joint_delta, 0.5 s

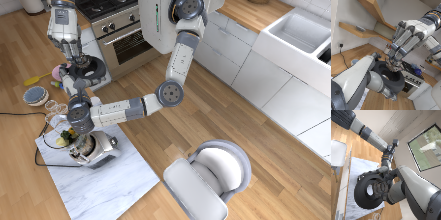R joints 113 33 -92 113 -92 60 -152, 415 19 1440, 13 -5 -99, 57 82 3, 29, tips 14 23 124, 22 68 126, 6 67 125, -10 43 55, -22 42 51. L joints 58 31 -53 63 -43 87 163, 415 36 1373, -77 -53 -36, -51 85 -17, 96, tips 15 9 123, 21 -130 107, 2 -120 117, -17 -113 115, -31 -125 83. Torso joints 922. Camera 478 535 1825, -34 -38 -86, -77 64 1

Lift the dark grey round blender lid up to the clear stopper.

R482503465523453466528485t502523494i498485496m500492498r500500500l501499501 L499500500499500500499500t498479504i500500500m501512503r501509503l500499500 T501
